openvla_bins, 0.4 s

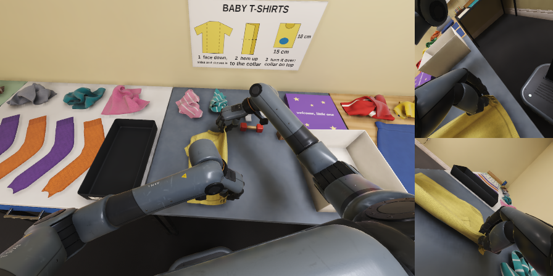R 77 -38 775, -17 59 79, -98 -14 -10, 0, tips 17 41 122, 24 58 124, 6 57 125, -13 51 121. L 60 191 600, -17 60 78, -98 -15 -10, 0, tips 17 -44 121, 25 -59 124, 6 -58 124, -13 -54 121. Base. Head -14 53. Camera 663, 0 -61 -79

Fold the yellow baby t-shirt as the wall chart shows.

152 142 144 128 119 135 0 128 128 128 128 127 128 128 128 128 128 128 128 152 142 144 129 120 135 0 128 128 128 128 128 128 128 128 128 128 128 128 128 128 128 128 128
